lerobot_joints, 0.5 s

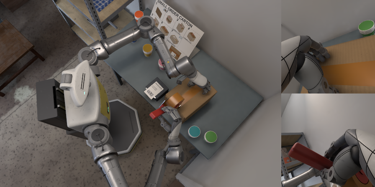R joints 87 95 -112 136 51 55 85, 424 -169 390, -40 92 -5, 73 35 59, 17, tips 15 31 134, 24 62 134, 8 65 135, -10 67 130. L joints 83 38 -69 104 62 -66 51, 672 -47 219, 0 -2 -100, -80 60 -2, 77, tips 11 -4 134, 25 -98 135, 6 -98 135, -11 -98 131. Torso joints 650. Base. Camera 336 -388 1374, 0 32 -95, 97 -21 -7
{"right_j1.pos": 87.1, "right_j2.pos": 95.4, "right_j3.pos": -111.6, "right_j4.pos": 136.2, "right_j5.pos": 50.6, "right_j6.pos": 55.2, "right_j7.pos": 85.0, "right_grip.pos": 16, "right_thumb_x.pos": 15.3, "right_thumb_y.pos": 30.7, "right_thumb_z.pos": 133.7, "right_index_x.pos": 24.3, "right_index_y.pos": 62.0, "right_index_z.pos": 134.3, "right_middle_x.pos": 7.7, "right_middle_y.pos": 64.9, "right_middle_z.pos": 135.2, "right_ring_x.pos": -10.4, "right_ring_y.pos": 66.9, "right_ring_z.pos": 130.4, "left_j1.pos": 82.7, "left_j2.pos": 38.2, "left_j3.pos": -68.5, "left_j4.pos": 104.2, "left_j5.pos": 62.4, "left_j6.pos": -66.2, "left_j7.pos": 51.0, "left_grip.pos": 74, "left_thumb_x.pos": 11.0, "left_thumb_y.pos": -4.4, "left_thumb_z.pos": 133.8, "left_index_x.pos": 24.7, "left_index_y.pos": -97.6, "left_index_z.pos": 135.3, "left_middle_x.pos": 6.1, "left_middle_y.pos": -97.9, "left_middle_z.pos": 135.1, "left_ring_x.pos": -11.5, "left_ring_y.pos": -98.0, "left_ring_z.pos": 131.2, "t1.pos": 649.8, "forward.pos": 0.0, "left.pos": 0.0, "turn_left.pos": 0.0}

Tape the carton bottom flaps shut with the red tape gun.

{"right_j1.pos": 83.8, "right_j2.pos": 95.8, "right_j3.pos": -112.1, "right_j4.pos": 137.0, "right_j5.pos": 48.6, "right_j6.pos": 58.3, "right_j7.pos": 78.0, "right_grip.pos": 2, "right_thumb_x.pos": 7.3, "right_thumb_y.pos": 62.7, "right_thumb_z.pos": 121.7, "right_index_x.pos": 22.7, "right_index_y.pos": 49.9, "right_index_z.pos": 130.4, "right_middle_x.pos": 6.6, "right_middle_y.pos": 58.3, "right_middle_z.pos": 132.5, "right_ring_x.pos": -10.6, "right_ring_y.pos": 58.4, "right_ring_z.pos": 127.0, "left_j1.pos": 81.4, "left_j2.pos": 38.4, "left_j3.pos": -68.9, "left_j4.pos": 104.8, "left_j5.pos": 60.1, "left_j6.pos": -65.1, "left_j7.pos": 51.8, "left_grip.pos": 71, "left_thumb_x.pos": 11.5, "left_thumb_y.pos": -7.3, "left_thumb_z.pos": 134.6, "left_index_x.pos": 24.6, "left_index_y.pos": -97.8, "left_index_z.pos": 135.3, "left_middle_x.pos": 7.1, "left_middle_y.pos": -97.9, "left_middle_z.pos": 135.1, "left_ring_x.pos": -11.5, "left_ring_y.pos": -98.1, "left_ring_z.pos": 131.2, "t1.pos": 649.1, "forward.pos": 0.1, "left.pos": -0.1, "turn_left.pos": 0.0}
